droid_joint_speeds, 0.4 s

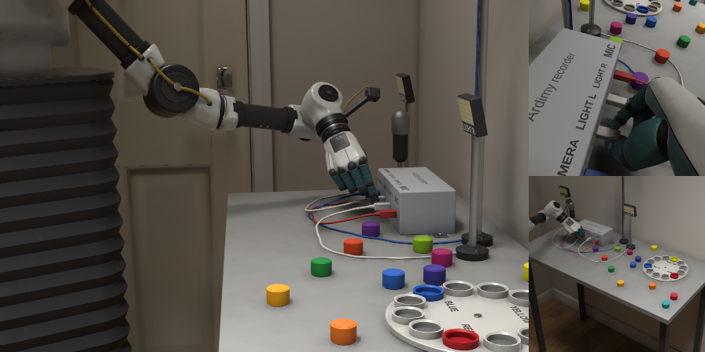R joints 31 16 48 -32 -79 131, 505 -520 862, 35 -25 -90, -57 -82 1, 0, tips 13 36 123, 16 58 126, 7 45 63, -10 43 56, -22 42 51. Torso joints 436. Base. Camera -395 -1654 1202, 49 85 -20, 86 -51 -3

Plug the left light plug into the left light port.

[-0.15, 0.03, 0.23, 0.05, -0.02, -0.14, 1.00, -0.001, -0.008, 0.006, -0.001, 0.008, 0.007, 0.000, 0.000, 0.000, 0.000, 0.000, 0.000, 0.000, 0.000, 0.000, 0.000, 0.000, 0.000, 0.000]
